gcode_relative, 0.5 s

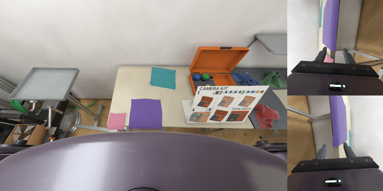R 225 -131 3, 90 26 -35, 36 -1 93, 55. L 226 107 -1, 89 -28 -35, -37 0 -93, 55. Base. Head 0 60. Camera 117 0 726, 50 0 -87, 0 -100 0

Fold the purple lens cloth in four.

T1 G91 G1 X19.5 Y5.3 Z-4.1
T2 G91 G1 X21.6 Y-7.8 Z-0.6 A0.0 B-0.5 C0.0 S55.4
